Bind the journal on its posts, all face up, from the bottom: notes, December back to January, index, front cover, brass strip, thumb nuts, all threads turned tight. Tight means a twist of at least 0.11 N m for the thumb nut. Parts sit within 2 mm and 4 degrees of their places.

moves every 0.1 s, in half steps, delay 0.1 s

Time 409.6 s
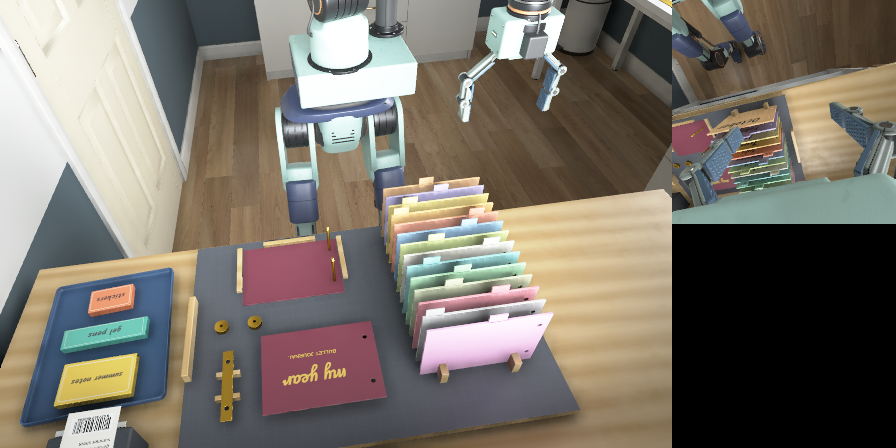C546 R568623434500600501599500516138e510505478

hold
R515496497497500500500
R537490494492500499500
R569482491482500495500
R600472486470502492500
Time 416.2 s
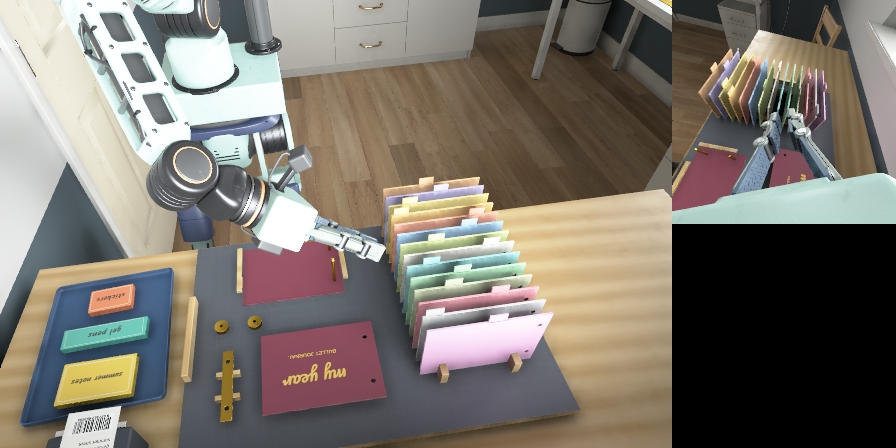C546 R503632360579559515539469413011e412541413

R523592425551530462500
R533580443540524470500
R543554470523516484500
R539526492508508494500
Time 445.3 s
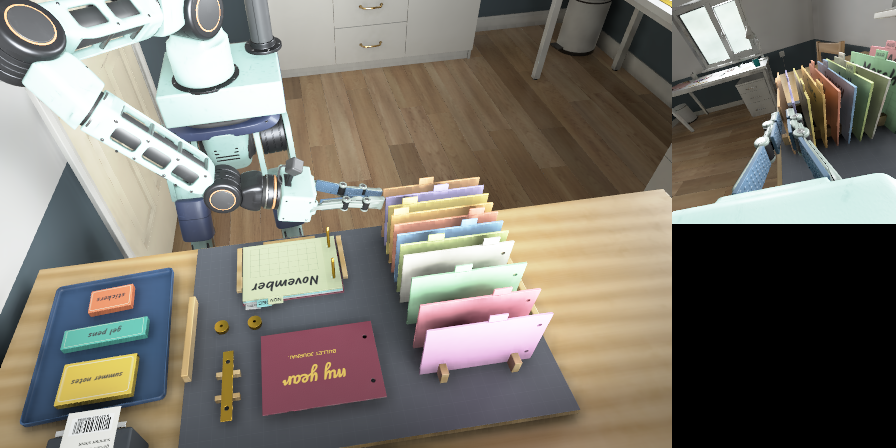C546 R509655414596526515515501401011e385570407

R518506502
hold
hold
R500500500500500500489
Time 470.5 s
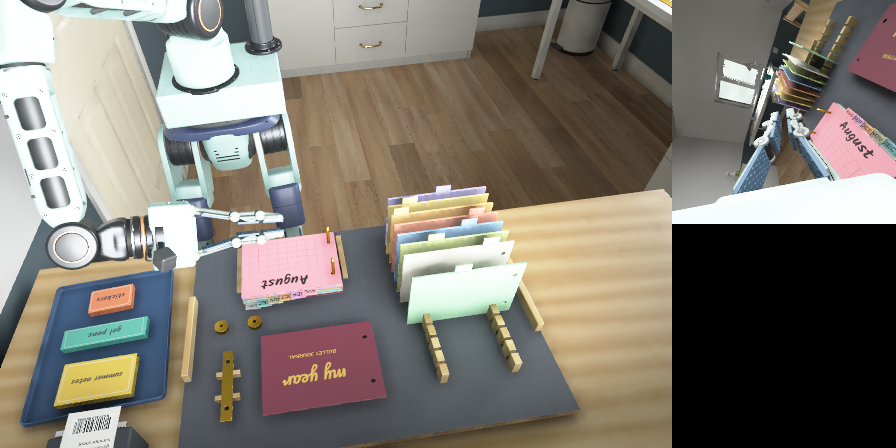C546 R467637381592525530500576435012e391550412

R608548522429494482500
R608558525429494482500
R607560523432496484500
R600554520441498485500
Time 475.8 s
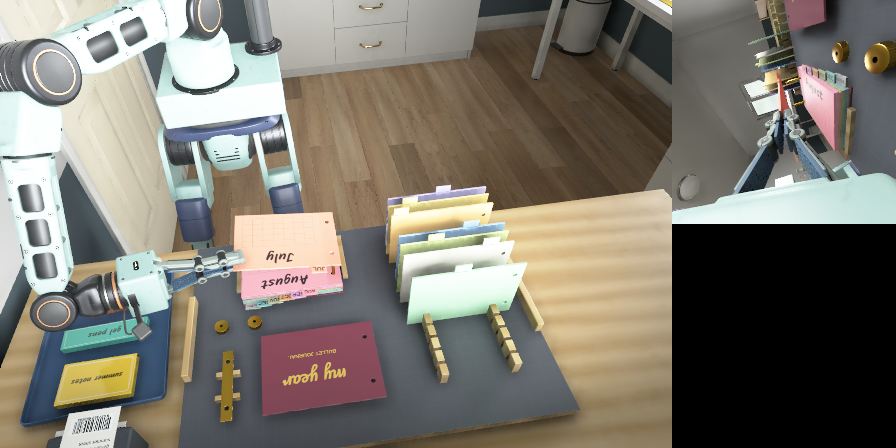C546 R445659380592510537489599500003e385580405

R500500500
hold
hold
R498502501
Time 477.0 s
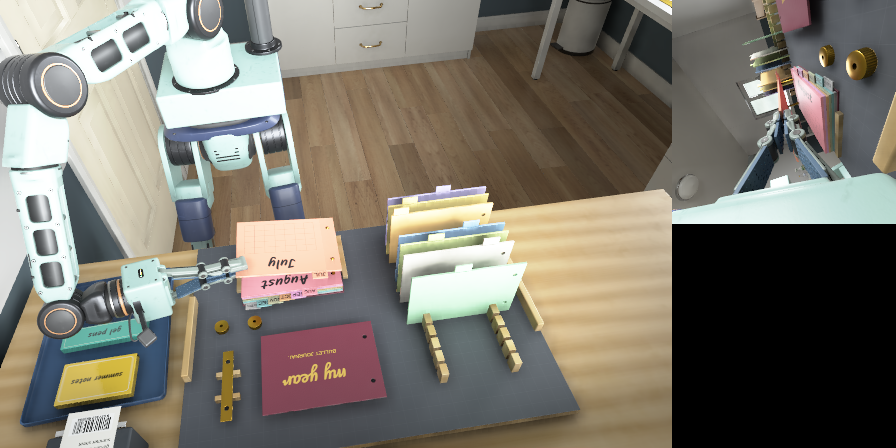C546 R445663380592510538489599500003e386584404

R500510500
hold
hold
R500500500500500503500
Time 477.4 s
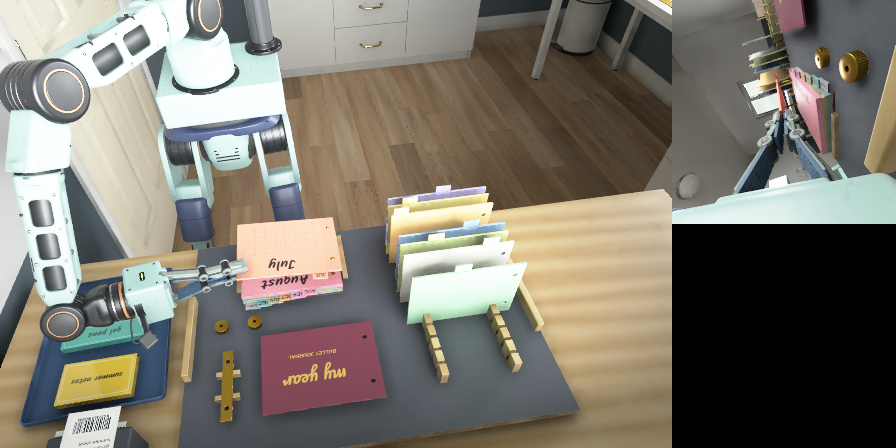C546 R445665380592509538490600500003e386586404

hold
R500500500
R500496500
R500490500
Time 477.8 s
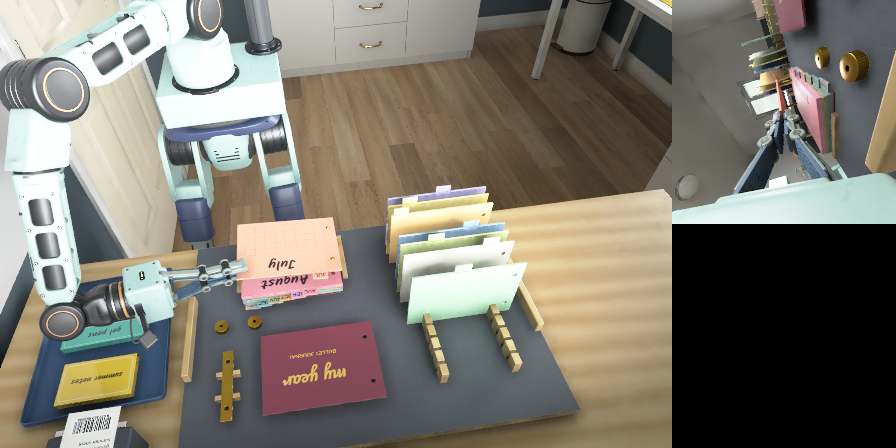C546 R445664380592510538490599500003e386586404

R499488498
R499490498
R499498498
R500506500
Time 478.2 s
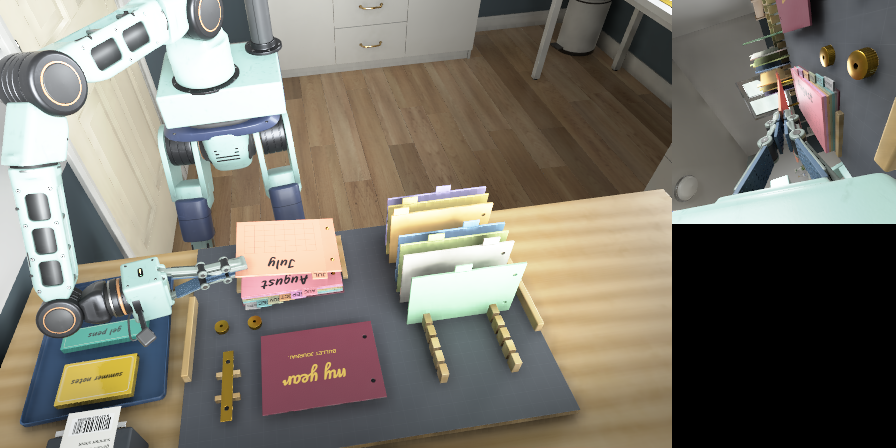C546 R445662380592511538489599500003e386583404

R500512500
R500512500
hold
hold
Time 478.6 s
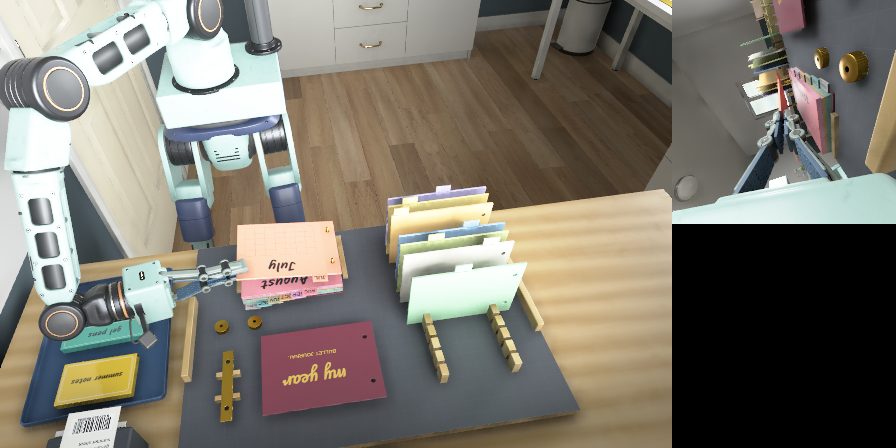C546 R445665380592510538489599500003e386585404

hold
R500510500
R500522500500500503514
R500526500
R500522500
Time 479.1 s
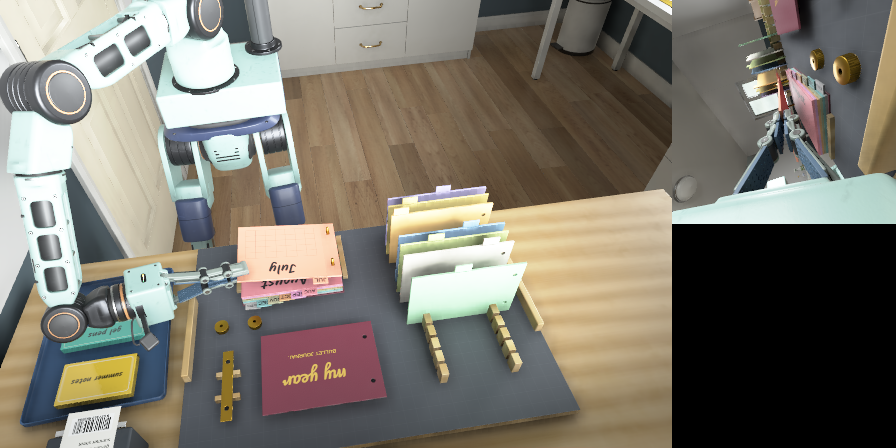C546 R445667380592511538488599499005e386587404

hold
R497504500
R480498492
R461488483
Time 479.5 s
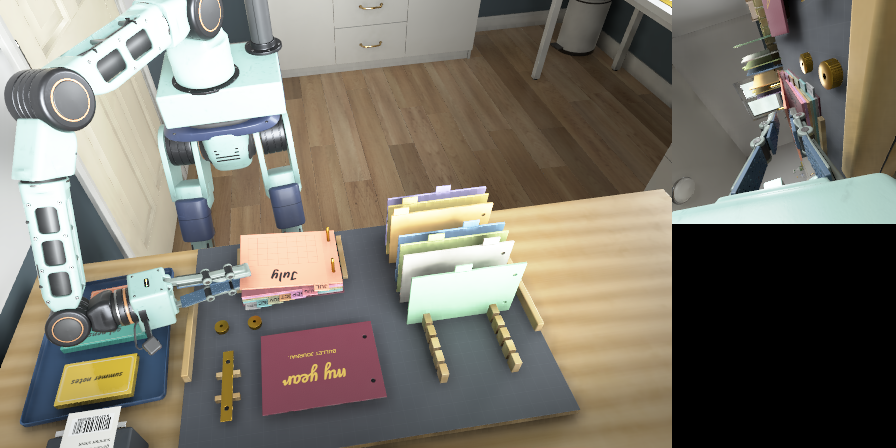C546 R445670380592512538488599499020e387590404

R462454485498500501500
R480418489494500502497
R522398504476498497500
R559396517457496491494
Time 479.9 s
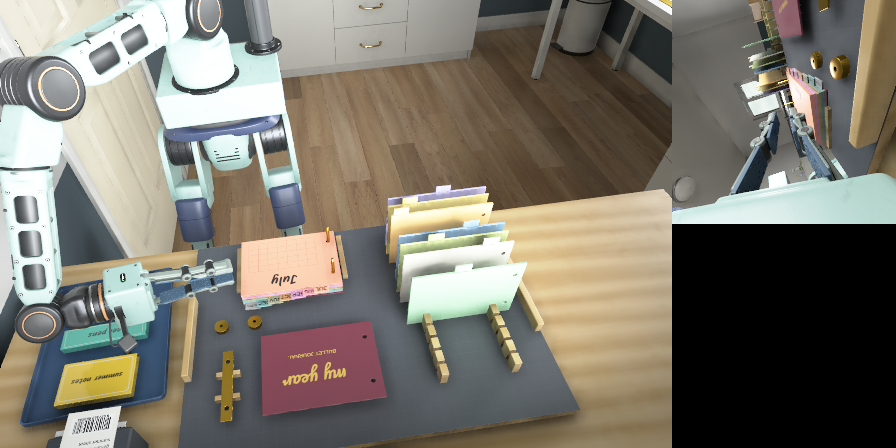C546 R438661377592513537487599497020e384583405

R584404526442494487500
R596418528435494487500e512386538
R604440530429494486500
R606468533426494486500
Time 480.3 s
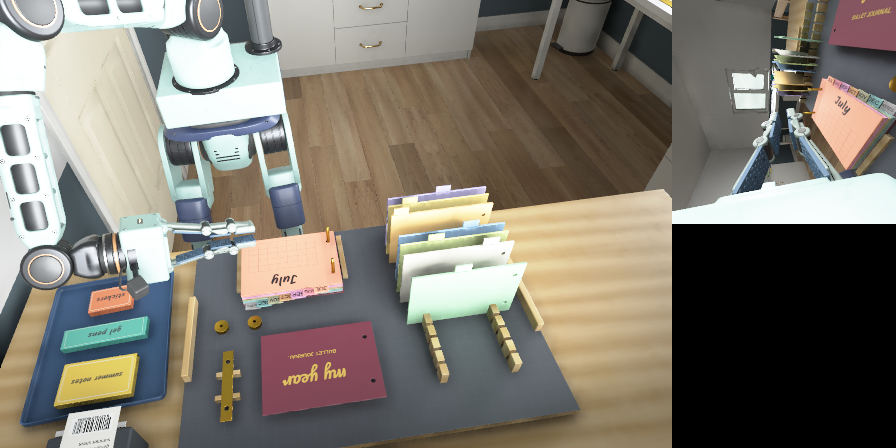C546 R455640381592520533495591459014e387556411

R606504533426492486500
R608532532425494484503
R610550531427494483500
R608558532428494485500
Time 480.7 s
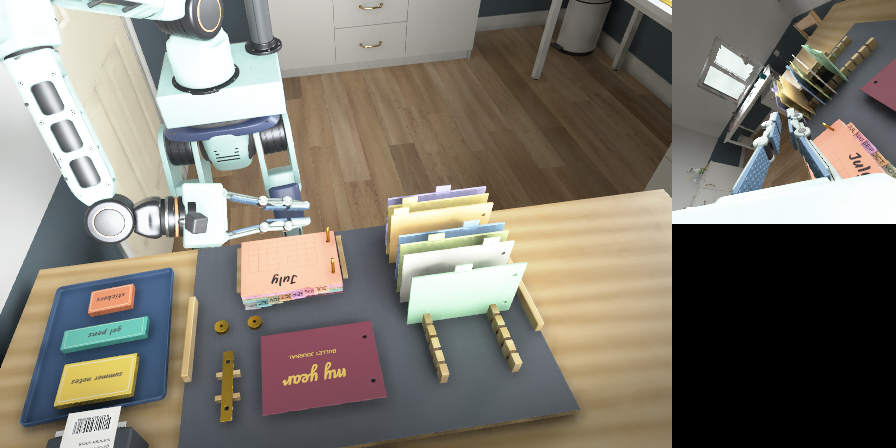C546 R478639389593527524506556417014e389547414

R607558530431496485495
R600554527439498489500e482588471
R580540520461498493500
R557524511483500497500
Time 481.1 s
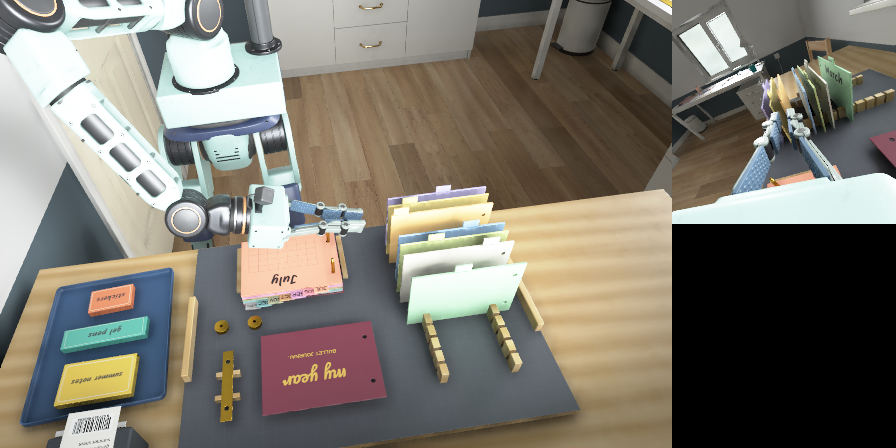C546 R500651395595526515513509401012e387562409

R531512503494500499500
hold
hold
R500500500
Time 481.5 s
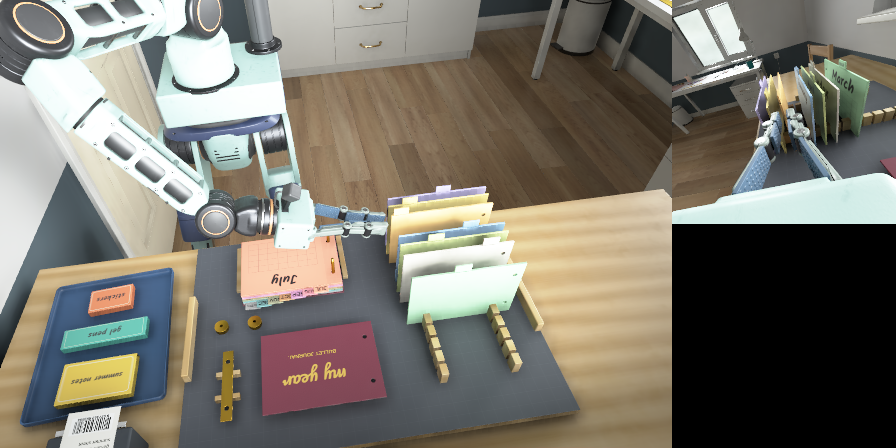C546 R508654397596526513514501401012e388568406

R497498500
R484484499
R468470496503502500500
R441470493518506502500
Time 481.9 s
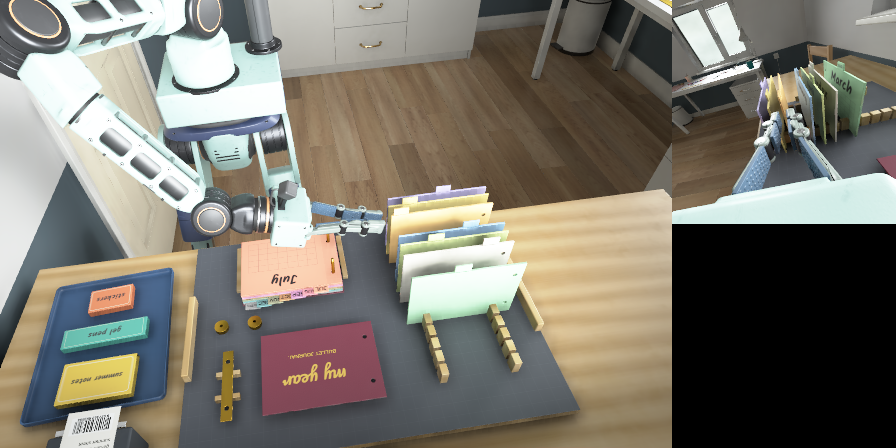C546 R506652396596526513513501401012e387567407

R418480491535510505500
R411494492546514507500
R412502493552516508500
R414506492553516506500
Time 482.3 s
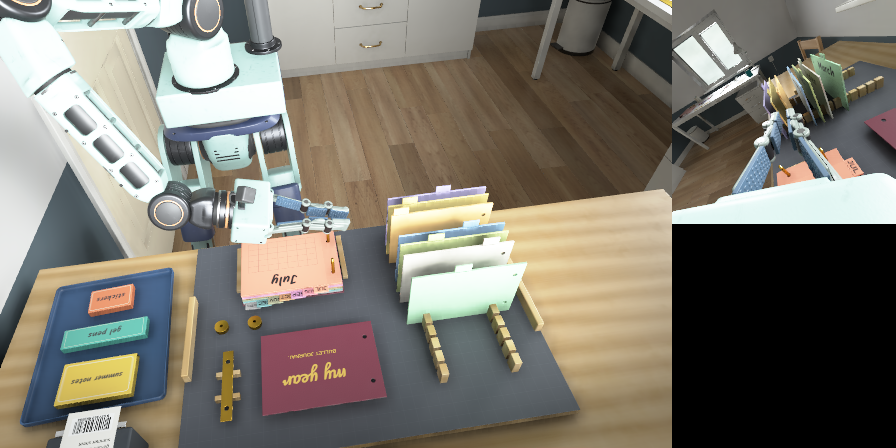C546 R489648395596526511504527404012e382557412

R414508492553514506500
R415508494553514506500
R414508492553514509500
R414508492552514508500
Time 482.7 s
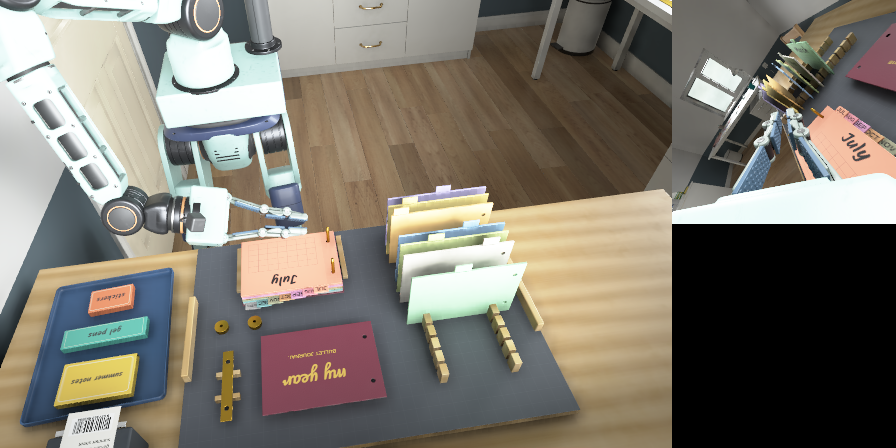C546 R470650393596527511491562422012e380552416

R414508492552516508500
R414512492552516508500
R417520493552516508500
R422544494552514508500
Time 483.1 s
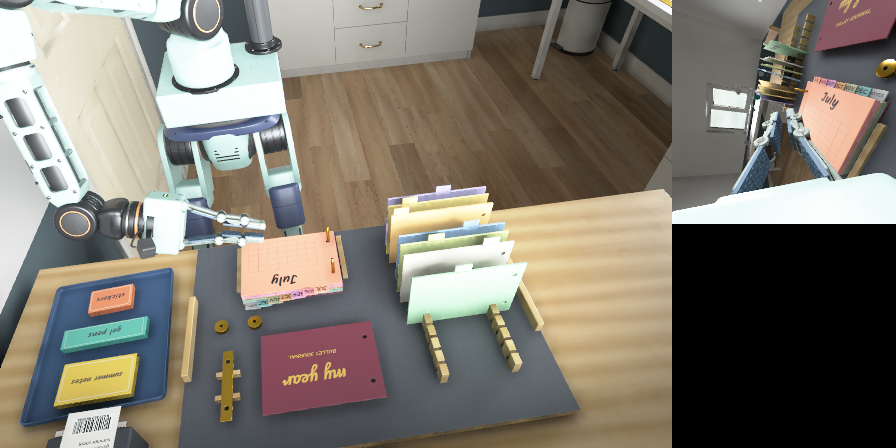C546 R451652391595528510479586453012e378551418

R428570495549514507500
R436588496545512505500e479580478
R452588497538510505500e483582480
R487562502525508504500
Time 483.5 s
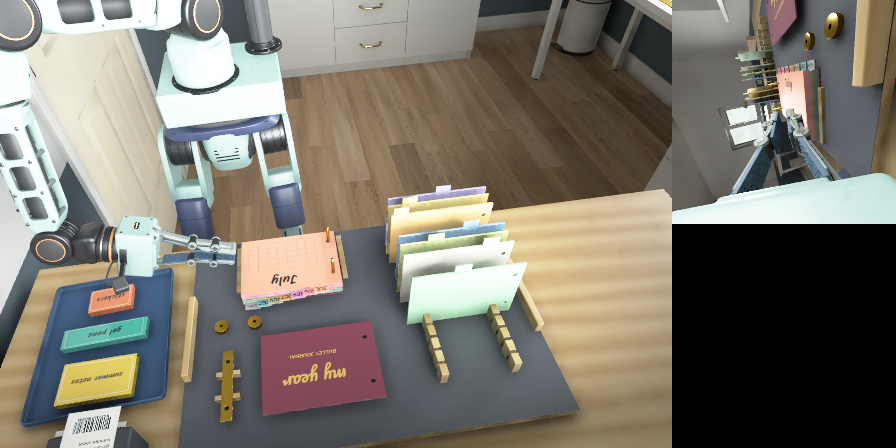C546 R436667390595529511473595489012e375562414

R522528504511504505500
R524508503
hold
R502500499500500500500
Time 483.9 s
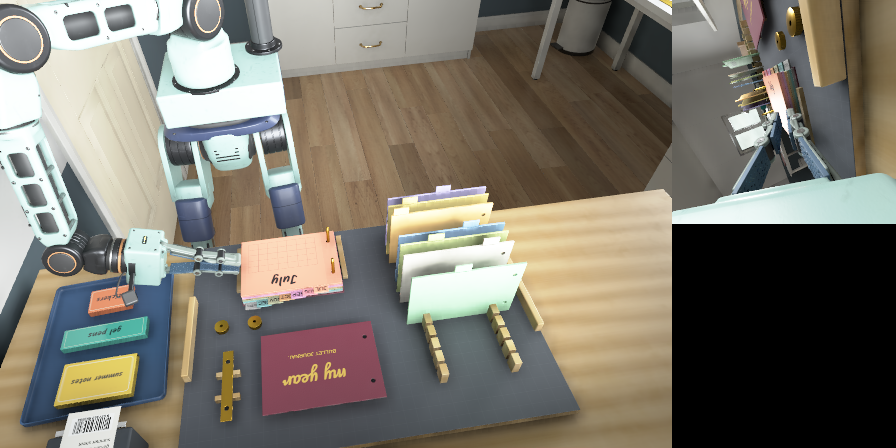C546 R438673391595530511470595497012e376569412

hold
hold
R504500499
R508500501
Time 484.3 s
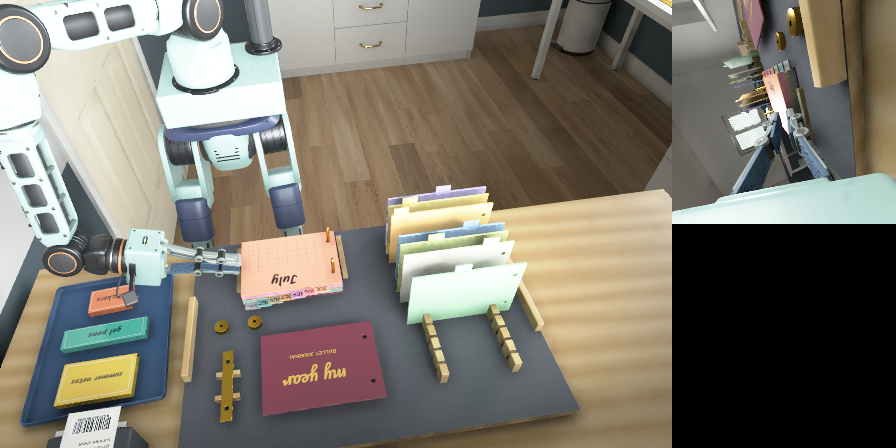C546 R438673391595530511470595497012e376569412

R511500502
R508500501
R500500500
hold
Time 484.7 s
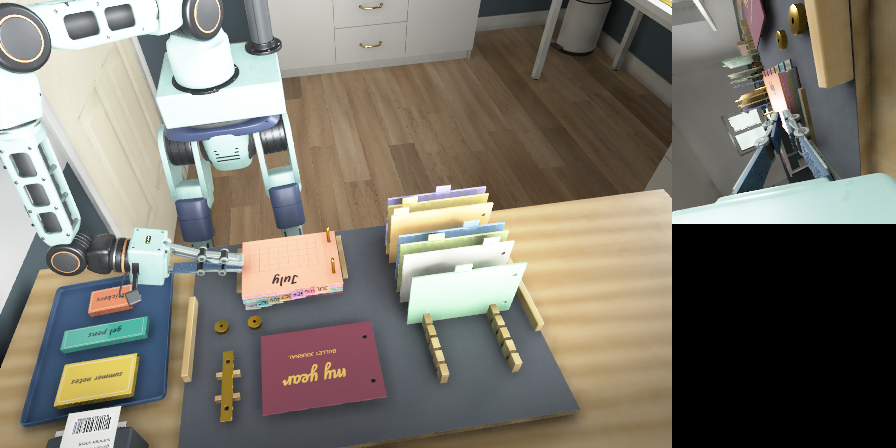C546 R440673391595530511470595497011e376569411

hold
R500502500
hold
hold
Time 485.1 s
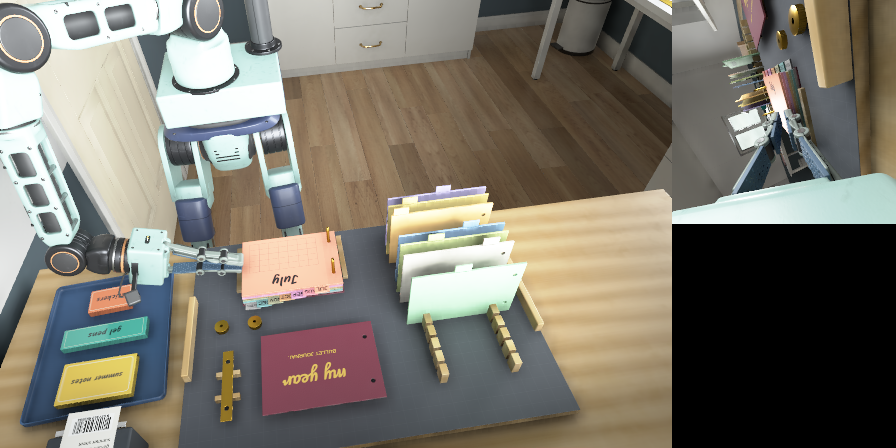C546 R440673391595530511470595497011e376569411

R479498498
R465488495494498499500
R488454496480494497500
R531420503467490494500
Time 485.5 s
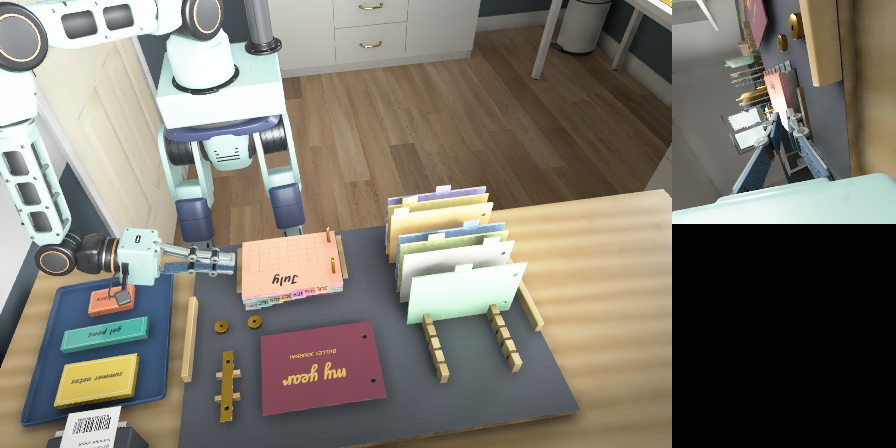C546 R435671390595530511471596494012e375569412

R561408503457488494500
R572418505452486495500
R579444505450484491500
R585470506449484490500
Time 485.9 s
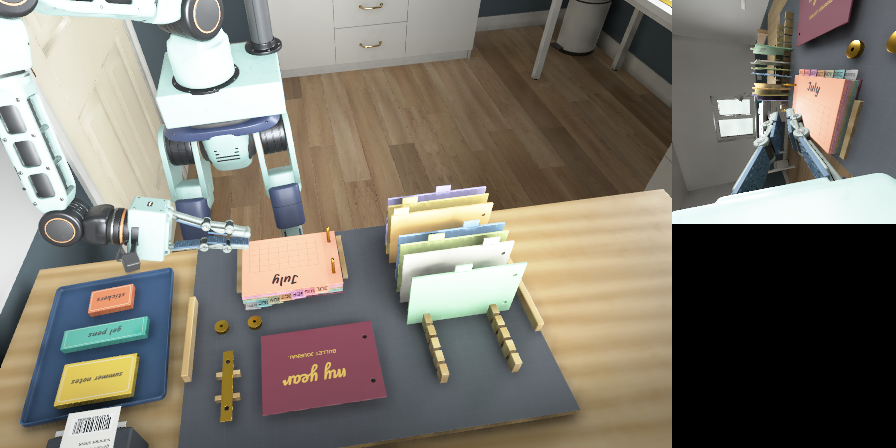C546 R448653391595529510477589461012e377553417

R585486506447484491500
R586492508447484491500
R586494508448484492500
R586494508448484492500e505514489
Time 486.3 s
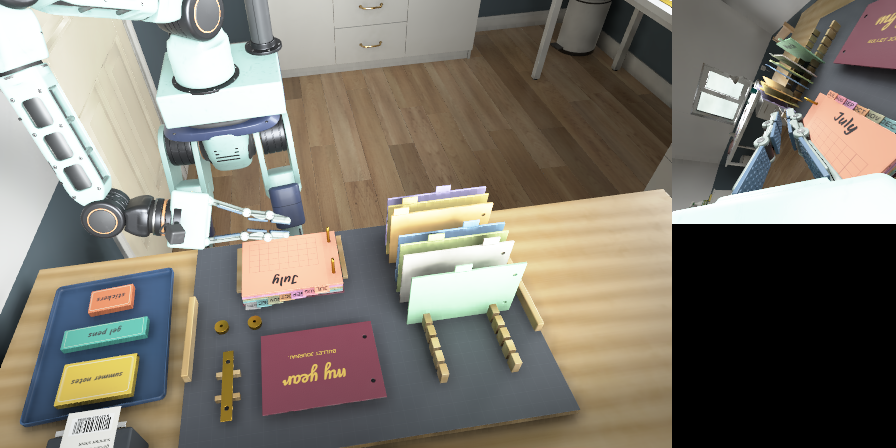C546 R467650393596527511489568427012e380551417

R588492507445484492500
R587494509445484492500
R587494509448484492500
R585496506450486491500
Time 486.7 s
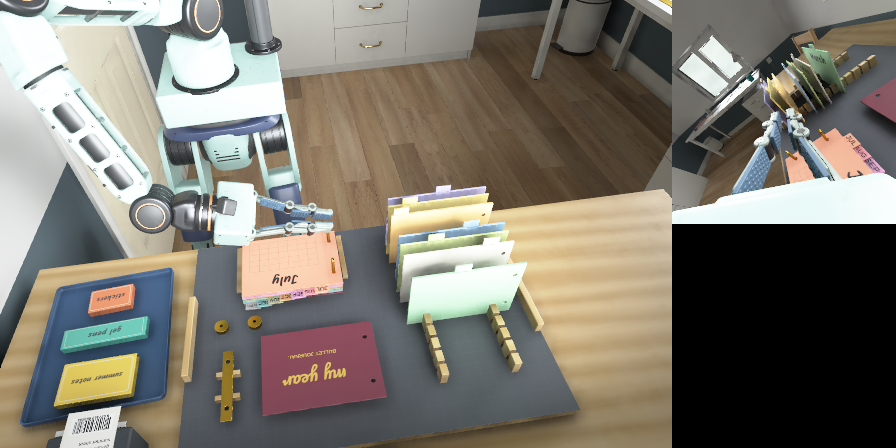C546 R486649395596527512503534406012e382555414

R588504507451486493500
R585516506459490494500
R566526507475494496500
R541530506
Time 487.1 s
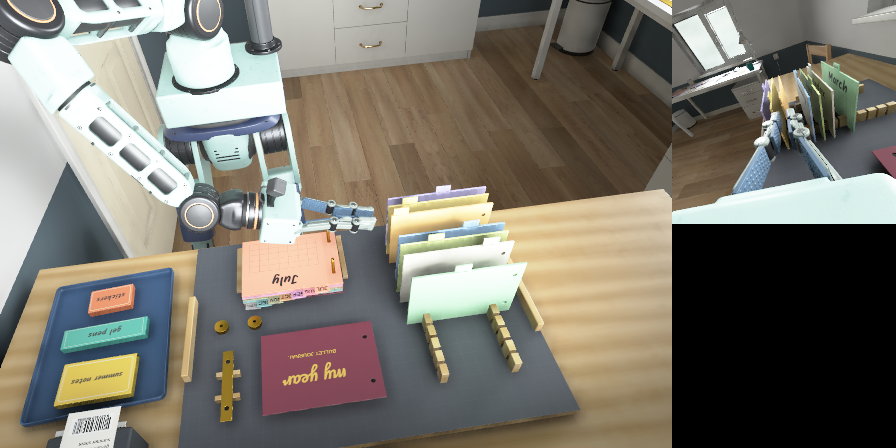C546 R505650396596526513513502401012e386562409

R517522503
hold
hold
R499500498
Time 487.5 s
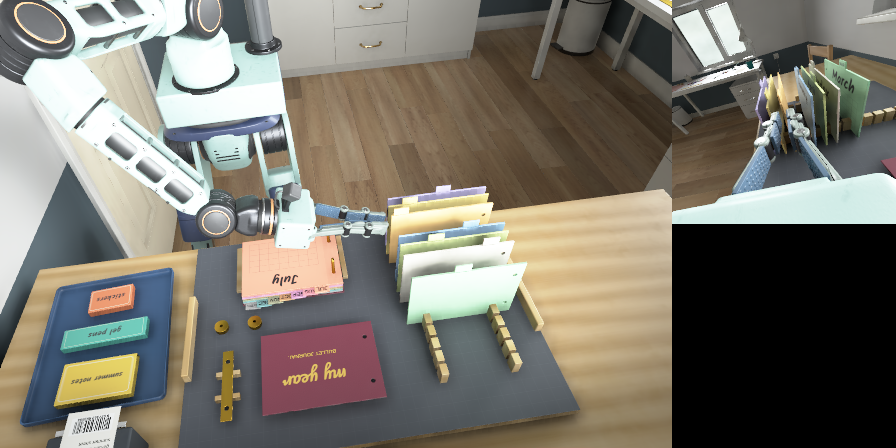C546 R508654397596525513513500401012e388568406

hold
hold
R480482497
R460464492506502501500
R437468483522506504500
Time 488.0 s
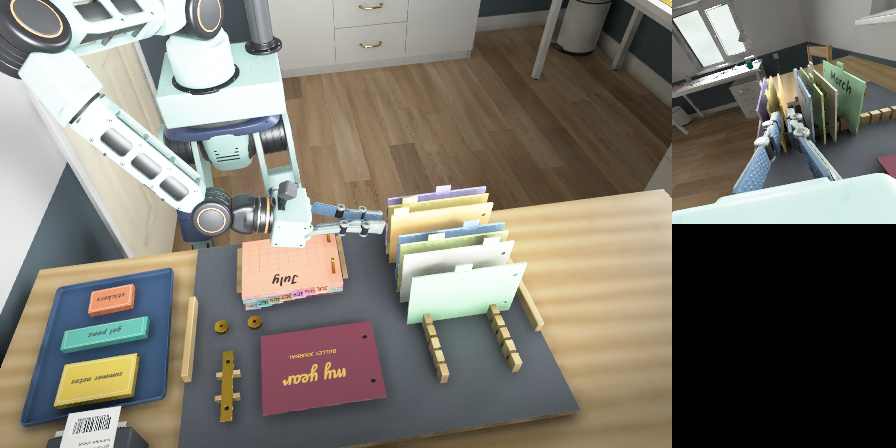C546 R505652396596526512513501401012e388567407

R422484472542512507500
R416496464553516509500
R419504464557516509500
R420508463557516509500
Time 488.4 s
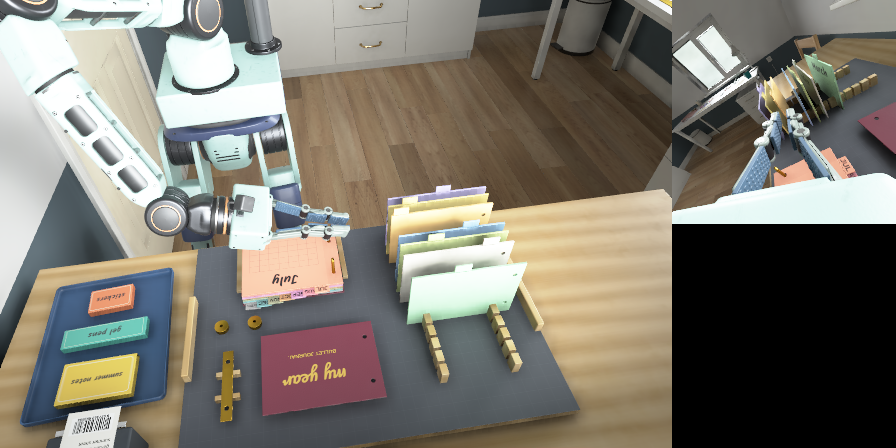C546 R489648390595527512502532405012e385556412

R420508463557516509500
R420506466557516509500
R421506465557516509500
R420510463557518509500
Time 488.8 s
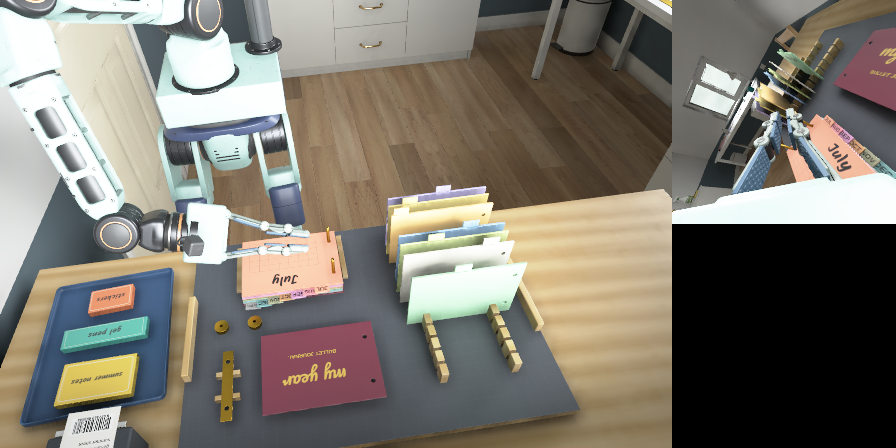C546 R471650382595528512489568428012e385553413

R420518463557518509500
R422534462557516509500
R425554460559516510500
R432574460556516510500
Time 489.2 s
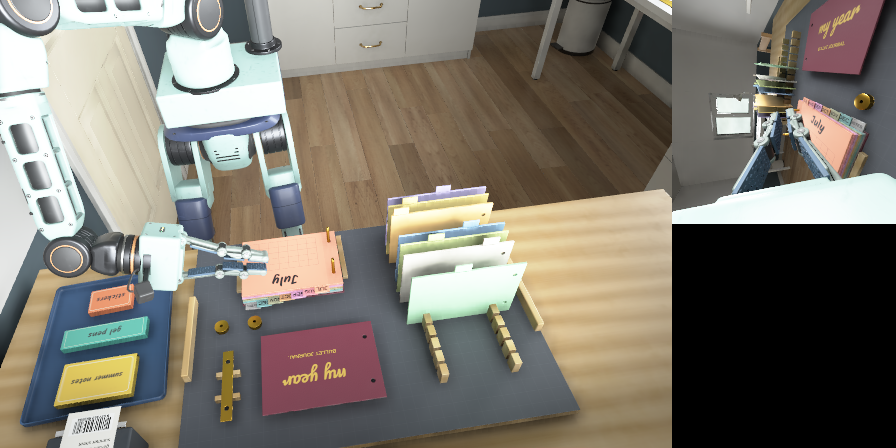C546 R454655374595529513477591465012e385558411

R441584465550516509500
R472574485533512506500
R501556502
R512532506501502502500
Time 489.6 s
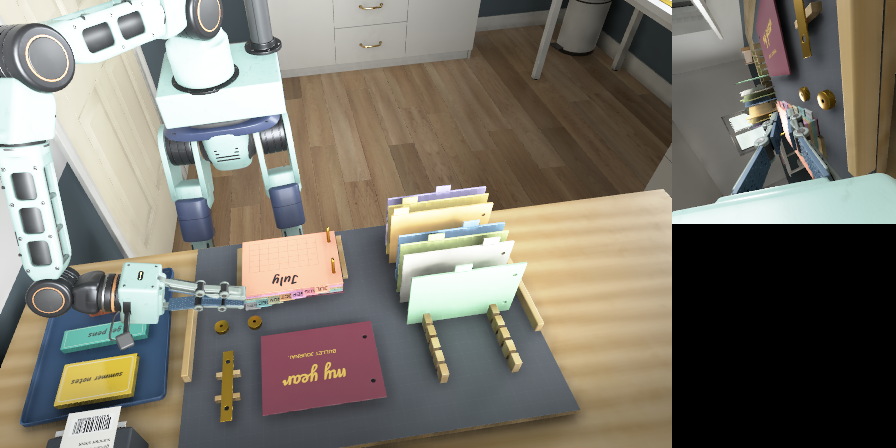C546 R445671369594530514470595496012e385574406

hold
hold
hold
R500474497497500500500
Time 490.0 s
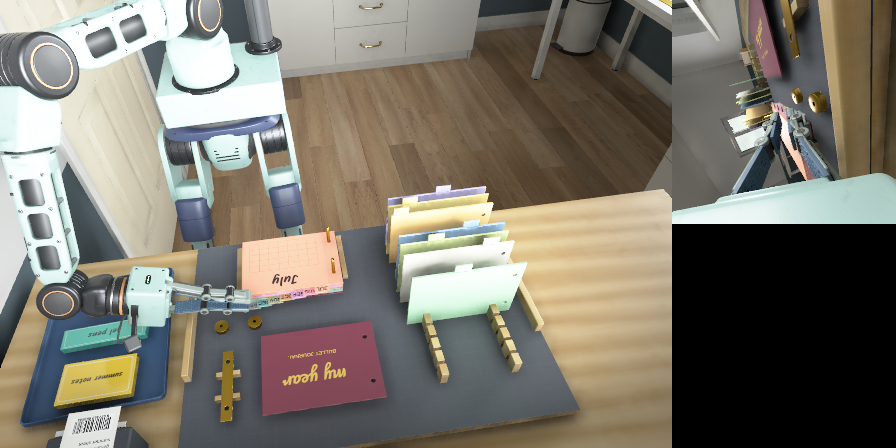C546 R446673369594530513470595496012e385577405

R504446499492498499500
R524424513473492497500e494430519
R547418528455486492500
R561428535447484491500
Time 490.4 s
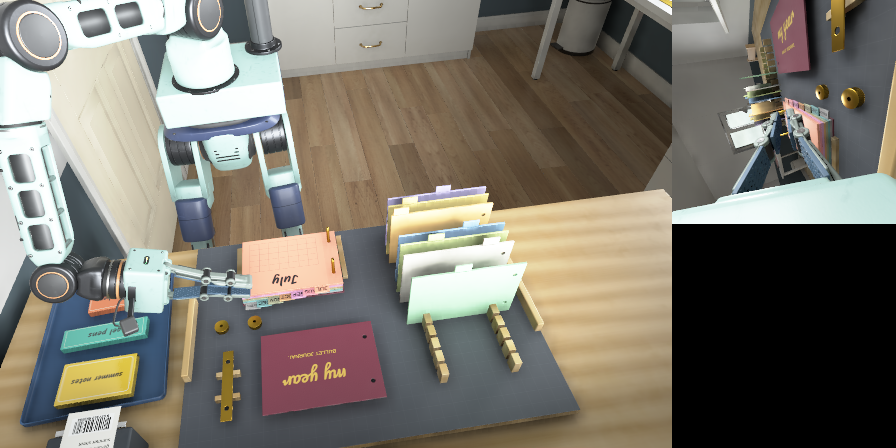C546 R449661371595530512472594482012e385567408

R570442537444482490500
R573462537444482490500
R576480535443482491500
R579490535441482490500
